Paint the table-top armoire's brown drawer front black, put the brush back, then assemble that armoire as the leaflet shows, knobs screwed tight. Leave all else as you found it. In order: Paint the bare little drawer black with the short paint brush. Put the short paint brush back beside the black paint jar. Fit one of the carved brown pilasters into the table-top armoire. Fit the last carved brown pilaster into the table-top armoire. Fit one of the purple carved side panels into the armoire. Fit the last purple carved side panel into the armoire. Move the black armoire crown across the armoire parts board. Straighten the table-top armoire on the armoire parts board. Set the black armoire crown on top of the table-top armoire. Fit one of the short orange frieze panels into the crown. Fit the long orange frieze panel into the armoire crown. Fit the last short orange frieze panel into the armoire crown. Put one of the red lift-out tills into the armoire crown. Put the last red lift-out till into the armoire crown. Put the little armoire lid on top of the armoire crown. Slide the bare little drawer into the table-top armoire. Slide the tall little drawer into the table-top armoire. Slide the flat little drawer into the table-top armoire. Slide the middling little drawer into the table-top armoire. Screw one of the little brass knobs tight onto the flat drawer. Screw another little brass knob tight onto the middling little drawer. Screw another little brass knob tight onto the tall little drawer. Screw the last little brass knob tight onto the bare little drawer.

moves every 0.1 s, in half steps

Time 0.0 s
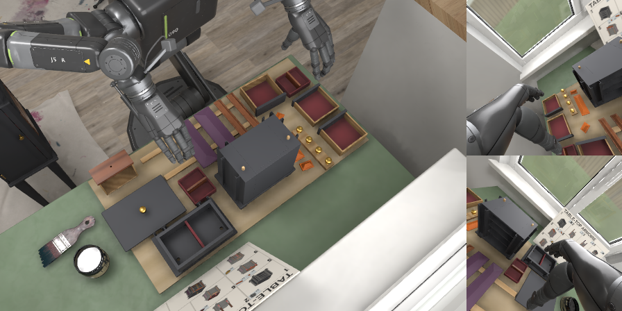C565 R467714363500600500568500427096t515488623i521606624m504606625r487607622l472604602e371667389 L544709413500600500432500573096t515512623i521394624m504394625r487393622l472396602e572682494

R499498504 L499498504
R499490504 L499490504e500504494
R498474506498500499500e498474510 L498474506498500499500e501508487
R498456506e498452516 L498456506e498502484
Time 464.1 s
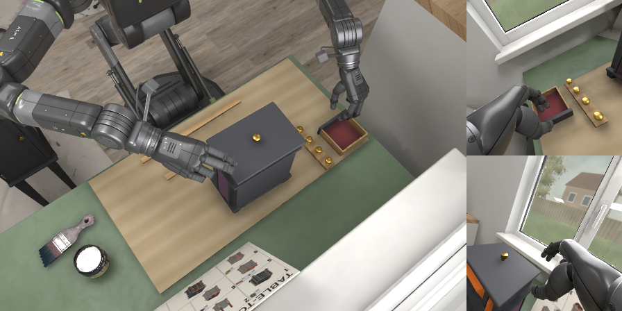C565 R493703341561579502571447454060t515509625i524584625m507584626r490540566l478539559e373688376 L578759408479597484440500580024t514473625i524433626m507434625r490460566l478461559e561728511

hold
hold
hold
L497516500
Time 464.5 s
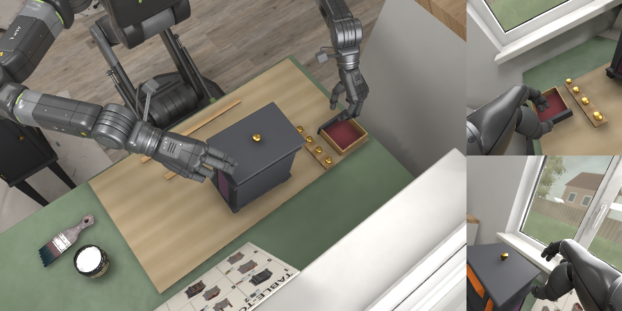C565 R493703341561579502571447454060t515509625i524584625m507584626r490540566l478539559e373688376 L578759407479597484440500580024t514473625i524433626m507434625r490460566l478461559e561728511

L494534498
L493542500
L496536499
L496532499
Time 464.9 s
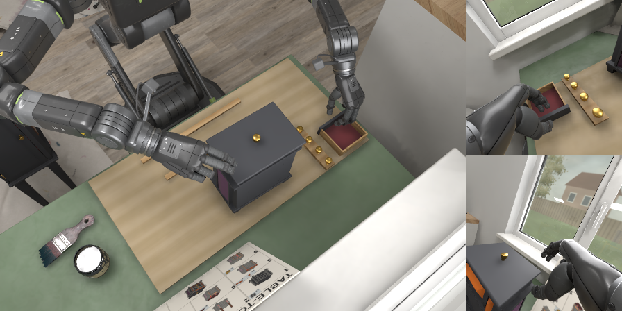C565 R493703341561579502571447454060t515509625i524584625m507584626r490540566l478539559e373688376 L577767407479597484440500580024t514473625i524433626m507434625r490460566l478461559e559731511

L496526499
L497514500500502500500
hold
hold
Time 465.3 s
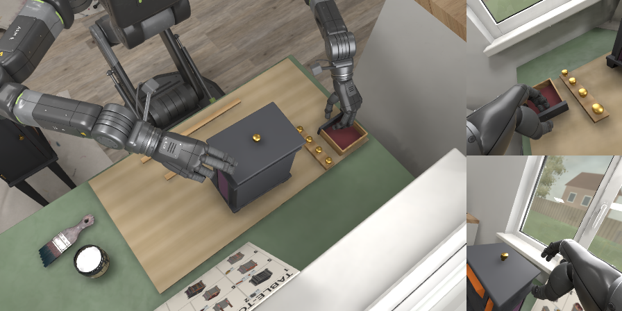C565 R493703341561579502571447454060t515509625i524584625m507584626r490540566l478539559e373688376 L576770407479597485441500581024t514473625i524433626m507434625r490460566l478461559e558733511

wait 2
Lt501493500i500507500m500505500
hold
Li500507499m500505500
Lt500494499i500507499m500505500
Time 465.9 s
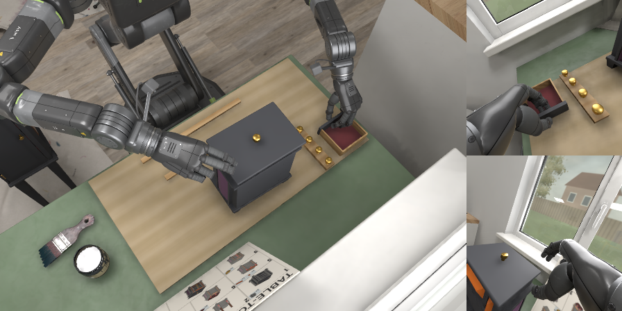C565 R493703341561579502571447454060t515509625i524584625m507584626r490540566l478539559e373688376 L576770407479597485441500581011t515466625i524441625m507439625r490460566l478461559e558733511

Lt500495500i500506500m500505500
Lt500495500i500505500m500505500
Lt500501500i500499500m500505500
Lt500499499i500501499m500501500
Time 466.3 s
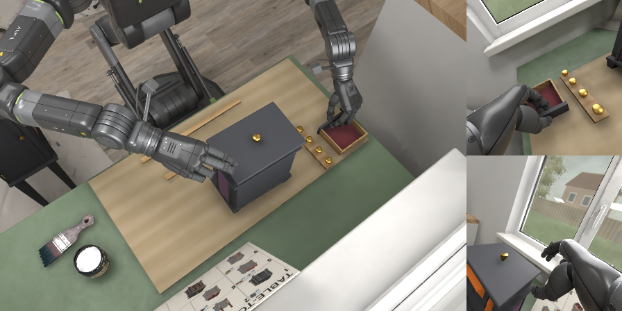C565 R493703341561579502571447454060t515509625i524584625m507584626r490540566l478539559e373688376 L576770407479597485441500581006t515464625i524443626m507444626r490460566l478461559e559733511

Lt501487495i498508497m499505497r500500498l501500499
Lt502475490i497514495m499510494r500500497l501500497
Lt504468485i496517493m499514492
Lr500500497
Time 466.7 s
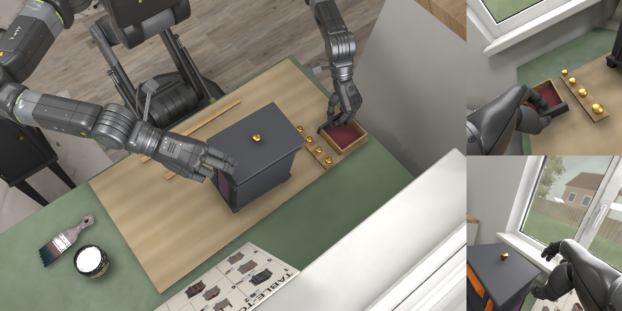C565 R493703341561579502571447454060t515509625i524584625m507584626r490540566l478539559e373688376 L576770407479597485441500581002t515462624i523445625m507444625r490460564l479461557e558733511

Lt504470486r500500497l501500498
Ll501499498
Lr500500497l500499498
Lr500500497l500500498
hold
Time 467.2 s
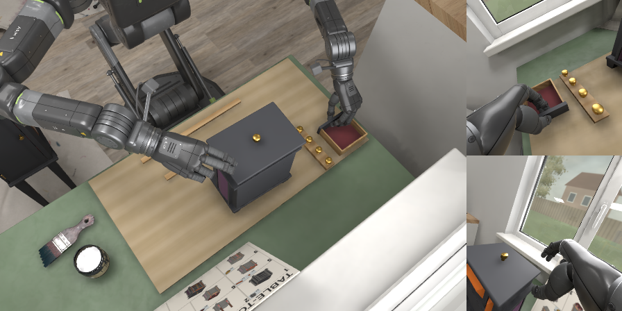C565 R493703341561579502571447454060t515509625i524584625m507584626r490540566l478539559e373688376 L576770407479597485441500581002t515462624i522445625m508445625r490460560l479460554e558733511

Lr500499497l500499498
hold
hold
Ll501502502
hold
hold
Ll501501501
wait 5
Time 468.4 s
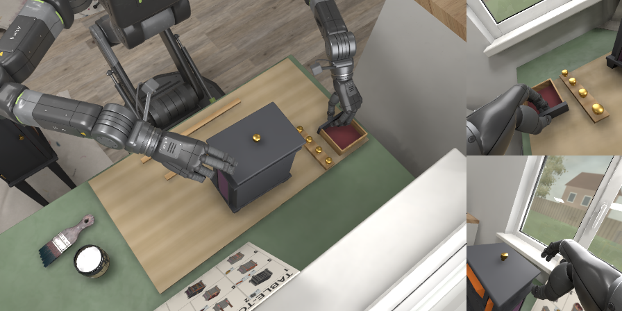C565 R493703341561579502571447454060t515509625i524584625m507584626r490540566l478539559e373688376 L576770407479597485441500581002t515462624i522445625m508445625r490459557l479462554e558733511

L499482502
L499466502
L499460502
L499468502
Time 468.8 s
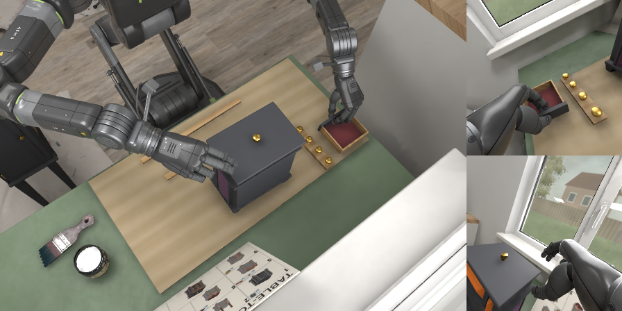C565 R493703341561579502571447454060t515509625i524584625m507584626r490540566l478539559e373688376 L576765407479597485441500581002t515462624i522445625m508444625r490459557l479462554e559731511

L500480503
hold
hold
hold
hold
